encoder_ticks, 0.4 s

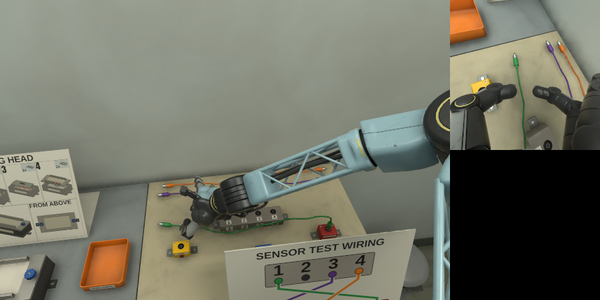R joints 28 69 57 115 57 -18 -48, 703 313 924, 32 56 -77, 92 -37 12, 27, tips 0 -26 158, 30 122 159, 0 24 160, -30 122 159. Torso joints 619. Base. Camera 169 183 1719, 72 1 -69, -3 -100 -4
2370,2838,2698,3357,2699,1843,1503,27,0,-26,158,30,122,159,0,24,160,-30,122,159,619,0,0,2048

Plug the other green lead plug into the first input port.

2328,2968,2766,3327,2543,1712,1621,27,0,-27,158,30,125,156,0,23,160,-30,126,156,618,0,0,2048
